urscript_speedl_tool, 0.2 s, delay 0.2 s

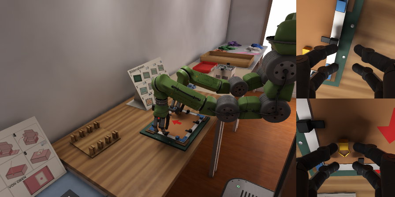R 159 615 1062, -13 99 10, -58 0 -82, 24, tips 18 -20 147, 18 20 147, -18 19 147, -18 -19 146. L 51 589 835, 0 100 0, -38 0 -92, 25, tips 18 20 147, 18 -20 146, -18 -20 146, -18 20 146. Base. Camera 668, -2 44 90, 100 3 0

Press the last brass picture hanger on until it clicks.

speedl(in_tool([-0.003, 0.021, 0.005, 0.00, 0.00, 0.00]), a=5) # right
rq_move(206) # right
set_thumb([0.000, 0.000, 0.000]) # right
set_index([0.000, 0.000, 0.000]) # right
set_middle([0.000, 0.000, 0.000]) # right
set_ring([0.000, 0.000, 0.000]) # right
speedl(in_tool([-0.001, 0.002, 0.001, 0.00, 0.00, 0.00]), a=5) # left
rq_move(204) # left
set_thumb([0.000, 0.000, 0.000]) # left
set_index([0.000, 0.000, 0.000]) # left
set_middle([0.000, 0.000, 0.000]) # left
set_ring([0.000, 0.000, 0.000]) # left
set_base([0.000, 0.000, 0.00])
